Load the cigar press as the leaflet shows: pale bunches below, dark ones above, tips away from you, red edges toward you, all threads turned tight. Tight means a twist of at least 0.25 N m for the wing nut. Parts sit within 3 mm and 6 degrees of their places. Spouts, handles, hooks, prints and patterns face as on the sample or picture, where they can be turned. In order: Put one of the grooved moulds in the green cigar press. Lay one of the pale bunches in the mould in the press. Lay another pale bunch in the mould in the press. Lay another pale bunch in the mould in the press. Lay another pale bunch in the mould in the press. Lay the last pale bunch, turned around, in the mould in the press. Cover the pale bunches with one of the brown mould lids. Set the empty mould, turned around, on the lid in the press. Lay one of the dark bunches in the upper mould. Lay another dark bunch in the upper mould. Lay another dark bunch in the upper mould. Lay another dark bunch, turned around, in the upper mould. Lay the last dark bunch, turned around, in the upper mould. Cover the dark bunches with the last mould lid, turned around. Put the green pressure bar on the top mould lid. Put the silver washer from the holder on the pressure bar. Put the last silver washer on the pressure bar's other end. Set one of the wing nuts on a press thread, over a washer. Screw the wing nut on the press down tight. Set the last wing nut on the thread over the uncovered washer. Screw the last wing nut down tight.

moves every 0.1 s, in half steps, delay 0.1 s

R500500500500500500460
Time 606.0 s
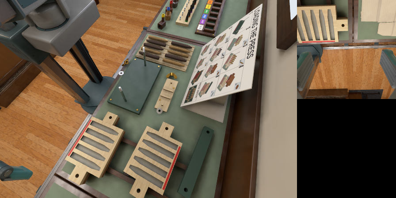C563 R441565238500600500462500408096e433516261

R501508504500500500460
R502522513500500500460
R503550528
R504578545
R506606561
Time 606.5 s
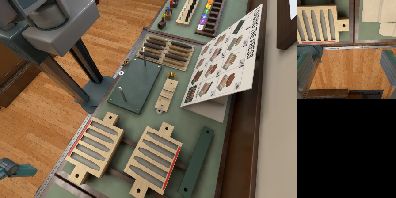C563 R441568240500600500462500408096e433519262

R506622571500500500462
R506632578
R506634580
R505636582
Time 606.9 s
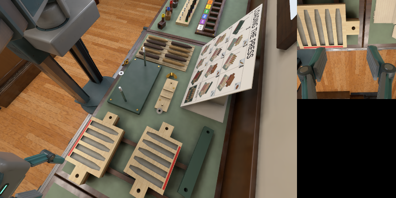C563 R442586249500600500462500408055e433534272

R506636580
R506634578
R507628576
R506610565
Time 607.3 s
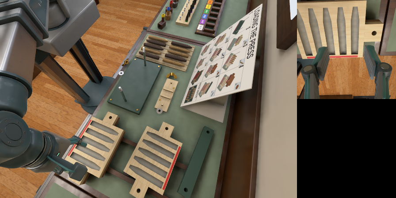C563 R443607262500600500462500408054e434553285

R504584552
R504554533
R503530518
hold
